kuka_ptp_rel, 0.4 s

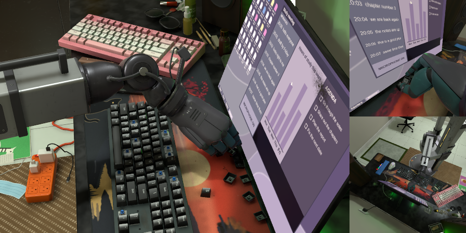R joints -57 87 91 -36 -49 96, 505 570 30, 17 53 -83, 97 -24 4, 9, tips 15 28 122, 15 67 123, 7 37 87, -9 32 78, -18 32 70. Torso joints 441. Camera 901 -121 739, -47 61 -63, 81 58 -4

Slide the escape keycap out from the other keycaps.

PTP_REL {A1 -0.03, A2 -0.44, A3 -0.3, A4 -0.25, A5 0.34, A6 0.37}
GRIP(8.9)
